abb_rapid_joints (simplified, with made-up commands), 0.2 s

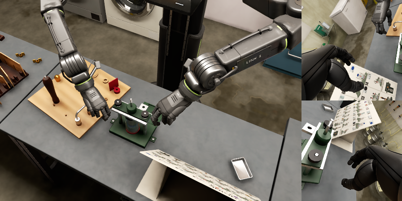R joints 82 30 -105 82 100 -35 -22, 563 -41 184, -1 0 -100, 39 92 0, 34, tips 13 16 104, 20 63 106, 5 63 105, -8 34 55, -18 33 50. L joints 114 54 -123 101 99 -37 3, 558 204 321, 0 0 -100, -76 65 0, 50, tips 12 -8 104, 20 -70 106, 5 -71 105, -8 -34 56, -18 -33 50. Torso joints 806. Base. Camera 964 340 985, -53 -25 -81, -45 89 2
T_ROB_R: MoveAbsJ [82.5,29.8,-105.0,81.7,100.1,-35.2,-22.3], v10, fine, tool0;
T_ROB_R: g_MoveTo 34.2;
T_ROB_R: Set_thumb [12.6,16.1,104.1];
T_ROB_R: Set_index [19.9,62.6,105.5];
T_ROB_R: Set_middle [5.4,63.2,105.0];
T_ROB_R: Set_ring [-8.2,33.9,55.4];
T_ROB_R: Set_little [-17.8,32.7,50.2];
T_ROB_L: MoveAbsJ [114.0,53.8,-123.2,101.5,99.3,-37.4,3.0], v10, fine, tool0;
T_ROB_L: g_MoveTo 49.7;
T_ROB_L: Set_thumb [12.5,-8.2,104.5];
T_ROB_L: Set_index [20.4,-70.4,105.7];
T_ROB_L: Set_middle [4.9,-70.6,105.4];
T_ROB_L: Set_ring [-7.9,-33.6,55.6];
T_ROB_L: Set_little [-17.6,-32.8,49.8];
Set_torso [805.6];
Set_base [0.0,0.0,0.0];

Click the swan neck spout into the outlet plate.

T_ROB_R: MoveAbsJ [76.3,34.7,-100.1,75.7,110.6,-40.3,-45.9], v300, fine, tool0;
T_ROB_R: g_MoveTo 34.4;
T_ROB_R: Set_thumb [12.7,15.8,104.2];
T_ROB_R: Set_index [19.9,62.3,105.1];
T_ROB_R: Set_middle [5.5,63.3,105.0];
T_ROB_R: Set_little [-17.6,32.7,50.4];
T_ROB_L: MoveAbsJ [114.0,53.8,-123.2,101.4,99.4,-37.5,3.0], v10, fine, tool0;
T_ROB_L: g_MoveTo 49.6;
T_ROB_L: Set_thumb [12.6,-8.1,104.4];
T_ROB_L: Set_index [20.3,-69.8,105.7];
T_ROB_L: Set_middle [4.9,-70.8,105.5];
T_ROB_L: Set_ring [-8.0,-33.6,55.7];
T_ROB_L: Set_little [-17.4,-32.4,49.5];
Set_base [0.0,-0.1,0.0];
